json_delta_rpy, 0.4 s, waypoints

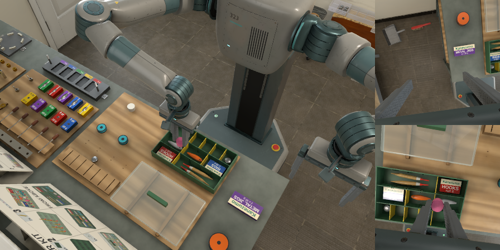R 500 -28 98, 1 -1 -100, 2 -100 1, 31. L 494 422 258, 0 0 -100, 0 -100 0, 128. Base. Camera 975 352 1053, -46 -34 -82, -57 82 -1

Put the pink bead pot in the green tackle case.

{"right": {"position": {"x": -60.9, "y": 69.6, "z": -16.0}, "rotation": {"roll": 0.2, "pitch": 0.3, "yaw": 0.0}, "grip": 0.20}, "left": {"position": {"x": -0.1, "y": 0.2, "z": -0.1}, "rotation": {"roll": 0.0, "pitch": -0.1, "yaw": 0.0}}, "base": {"forward": 0.1, "left": 0.1, "turn_left": 0.0}}
